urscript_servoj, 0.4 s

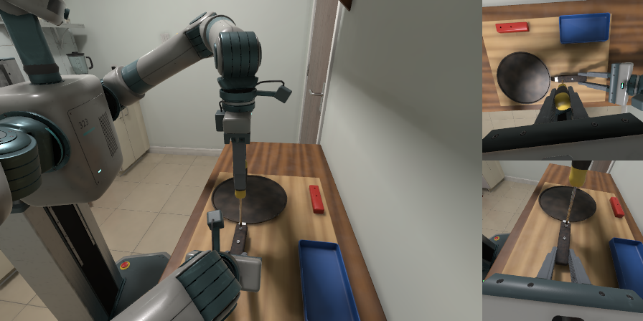R joints 73 82 -86 125 -69 44 -46, 473 -277 50, 19 68 -71, 96 -26 0, 29. L joints 117 -9 -99 81 119 -82 76, 499 -197 217, 0 0 -100, -17 -99 0, 29. Torso joints 605. Base. Camera 455 -623 505, 9 87 -49, 99 -12 -2
servoj([1.2714, 1.4237, -1.5023, 2.1844, -1.2041, 0.7717, -0.7979]) # right
rq_move(196) # right
servoj([2.0478, -0.1614, -1.7243, 1.4145, 2.0739, -1.4349, 1.3314]) # left
rq_move(198) # left
set_torso([0.605])
set_base([0.000, 0.000, 0.0000])

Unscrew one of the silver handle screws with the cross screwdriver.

servoj([1.2708, 1.4224, -1.5024, 2.1828, -1.2018, 0.7716, -0.8006]) # right
rq_move(254) # right
servoj([1.9563, -0.1577, -1.6071, 1.4149, 1.9585, -1.5388, 0.3765]) # left
rq_move(255) # left
set_base([0.000, 0.000, 0.0002])
